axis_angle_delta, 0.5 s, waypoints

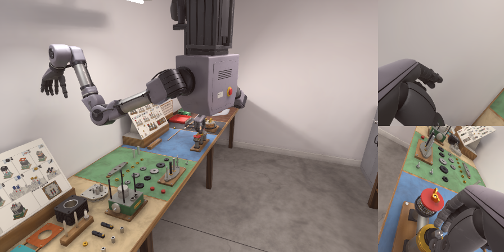R 357 -478 951, 1 0 -100, 17 98 0, 19, tips 15 30 124, 22 63 126, 5 64 125, -11 40 66, -27 37 59. L 593 425 1370, 0 0 -100, -100 0 0, 96, tips 15 12 123, 26 -105 124, 5 -106 125, -16 -106 122, -40 -102 103. Base. Camera -585 944 1618, 56 -75 -35, -80 -60 0

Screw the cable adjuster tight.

right position: 0.0 0.2 0.1; rotation: -0.03 0.36 -0.93 1.6; gripper: 0.0; thumb: 0.0 0.2 0.0; index: -0.1 -0.8 0.0; middle: 0.0 -1.0 0.0; ring: 0.0 0.0 -0.1; little: 0.0 0.0 0.0
left position: 0.0 0.0 0.0; rotation: -0.92 0.38 -0.11 0.1
base: 0.0 0.0 0.0
